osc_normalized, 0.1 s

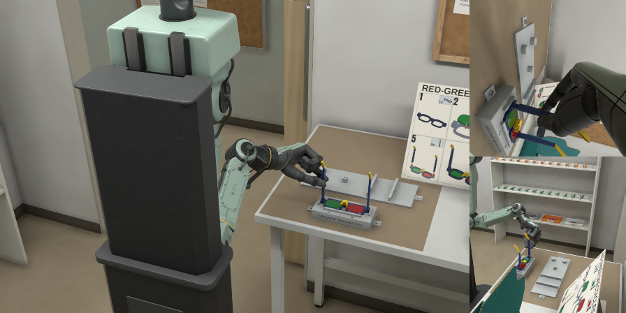R 492 -161 108, 4 -87 -50, 100 1 6, 0, tips 20 45 149, 21 70 150, 9 54 76, -14 52 68. Base. Camera -936 -525 1078, 78 35 -52, 38 -92 -4

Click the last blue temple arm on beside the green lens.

[-0.001, 0.000, -0.008, 0.000, 0.000, 0.000, 1.00, 0.000, 0.000, 0.000, 0.000, 0.000, 0.000, 0.000, 0.000, 0.000, 0.000, 0.000, 0.000, 0.000, 0.000, 0.000]
